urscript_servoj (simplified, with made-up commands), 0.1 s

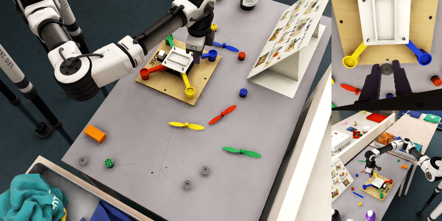R joints 37 94 -85 107 95 -93 -121, 705 135 116, 1 0 -100, -19 98 0, 21. Torso joints 539. Base. Camera 965 -440 896, -29 40 -87, 87 48 -7
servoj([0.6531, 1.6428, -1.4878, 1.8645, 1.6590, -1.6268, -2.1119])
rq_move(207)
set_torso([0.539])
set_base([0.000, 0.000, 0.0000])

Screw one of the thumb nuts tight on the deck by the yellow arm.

servoj([0.7226, 1.6405, -1.4551, 1.9506, 1.6750, -1.6482, -2.4679])
rq_move(255)
set_torso([0.537])
